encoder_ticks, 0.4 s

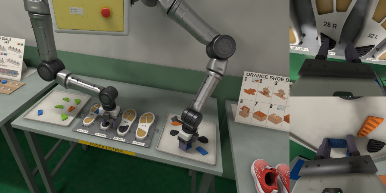R joints -25 60 -92 83 -51 -35 89, -188 -441 20, 0 0 -100, 73 -68 0, 46. L joints -1 7 -108 88 -3 -83 97, -78 -50 46, 1 2 -100, -21 -98 -2, 47. Torso joints 630. Base. Camera -895 -211 767, 83 -2 -55, 1 -100 5
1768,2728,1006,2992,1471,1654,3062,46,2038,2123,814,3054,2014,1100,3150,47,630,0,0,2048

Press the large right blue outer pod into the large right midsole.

1764,2741,1005,3013,1474,1646,3056,36,2038,2129,815,3060,2012,1109,3150,46,628,0,0,2048
